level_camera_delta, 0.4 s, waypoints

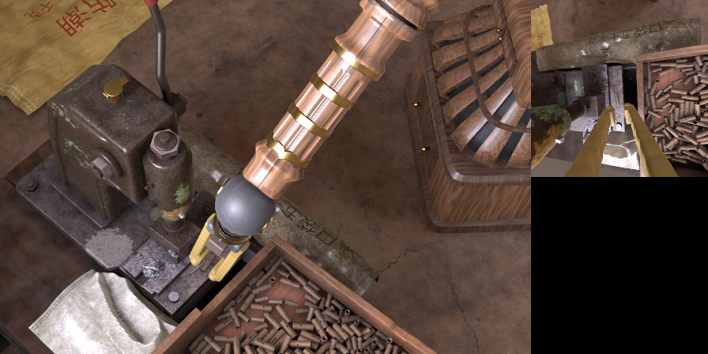R -52 1530 690, -20 97 13, 78 24 -58, 23. Camera 2217, 3 87 50, 100 -3 0

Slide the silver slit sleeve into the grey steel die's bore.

R496520500502493502500
